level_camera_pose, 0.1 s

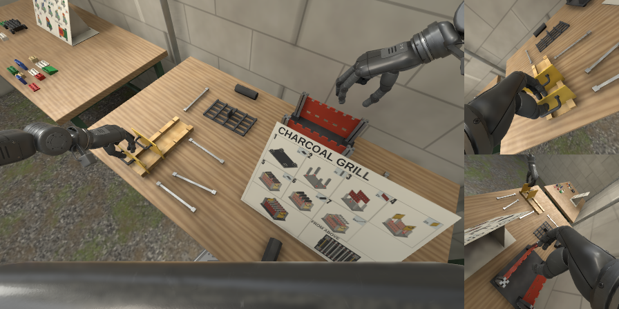R 301 355 379, 0 100 0, -95 0 32, 40, tips 15 19 124, 23 74 126, 7 74 125, -10 41 66, -21 39 60. L -350 575 367, 2 100 5, -59 5 -81, 14, tips 15 -32 125, 23 -61 125, 6 -61 125, -10 -40 66, -21 -40 60. Base. Head 0 58. Camera 1458, 0 85 53, 100 0 0
R575589345500600500405500532040t500500500i500500500m500500500r500500500l500500500 L413644342502600505441505419014t500500500i500500500m500500500r500500500l500500500 B500500500 E500500

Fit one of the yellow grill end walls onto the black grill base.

Rr500500499 L413644342502600505441505419004t500494500i500505500m500504501
